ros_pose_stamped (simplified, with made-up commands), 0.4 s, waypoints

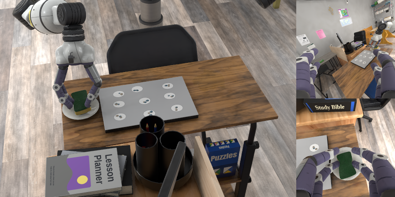R 913 -577 782, 46 -12 -88, -24 -97 0, 44, tips 29 -35 234, 29 35 234, -29 35 235, -29 -35 235. L 697 138 1083, 76 -65 -7, -62 -69 -36, 202, tips 29 117 235, 29 -117 234, -29 -117 234, -29 117 234. Camera 2130 -641 1841, -72 20 -67, 30 95 -3
right_pose: {position: {x: 0.9132, y: -0.5773, z: 0.7822}, orientation: {x: 0.962, y: -0.119, z: 0.243, w: 0.031}}
right_gripper: {position: 0.0444}
right_thumb: {thumb_x: 0.0295, thumb_y: -0.0351, thumb_z: 0.2342}
right_index: {index_x: 0.0295, index_y: 0.0349, index_z: 0.2344}
right_middle: {middle_x: -0.0295, middle_y: 0.0354, middle_z: 0.2345}
right_ring: {ring_x: -0.0295, ring_y: -0.0350, ring_z: 0.2346}
left_pose: {position: {x: 0.6967, y: 0.1381, z: 1.0835}, orientation: {x: 0.627, y: -0.376, z: 0.673, w: 0.113}}
left_gripper: {position: 0.2017}
left_thumb: {thumb_x: 0.0295, thumb_y: 0.1169, thumb_z: 0.2345}
left_index: {index_x: 0.0295, index_y: -0.1169, index_z: 0.2345}
left_middle: {middle_x: -0.0295, middle_y: -0.1169, middle_z: 0.2345}
left_ring: {ring_x: -0.0295, ring_y: 0.1169, ring_z: 0.2345}

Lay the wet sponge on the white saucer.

right_pose: {position: {x: 0.9132, y: -0.5765, z: 0.7710}, orientation: {x: 0.962, y: -0.119, z: 0.243, w: 0.030}}
right_gripper: {position: 0.0437}
right_thumb: {thumb_x: 0.0295, thumb_y: -0.0352, thumb_z: 0.2343}
right_index: {index_x: 0.0295, index_y: 0.0346, index_z: 0.2345}
right_middle: {middle_x: -0.0295, middle_y: 0.0296, middle_z: 0.2326}
right_ring: {ring_x: -0.0295, ring_y: -0.0282, ring_z: 0.2333}
left_pose: {position: {x: 0.6968, y: 0.1380, z: 1.0835}, orientation: {x: 0.627, y: -0.376, z: 0.673, w: 0.113}}
